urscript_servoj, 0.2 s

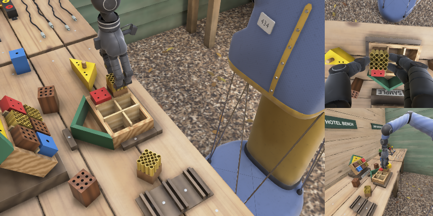R joints 130 46 -122 131 -72 19 83, 581 -243 133, 0 0 -100, 4 100 0, 46, tips 0 -35 176, 15 34 178, -15 34 178. Torso joints 599. Camera 899 483 797, -39 -57 -72, -83 56 1
servoj([2.2732, 0.7962, -2.1328, 2.2822, -1.2482, 0.3353, 1.4410])
rq_move(177)
set_thumb([0.000, -0.035, 0.176])
set_index([0.015, 0.034, 0.178])
set_middle([-0.015, 0.034, 0.178])
set_torso([0.599])

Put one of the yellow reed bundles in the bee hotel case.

servoj([2.2342, 0.7986, -2.1410, 2.2880, -1.2335, 0.2887, 1.4454])
rq_move(202)
set_thumb([0.000, -0.020, 0.173])
set_index([0.015, 0.022, 0.175])
set_middle([-0.015, 0.022, 0.175])
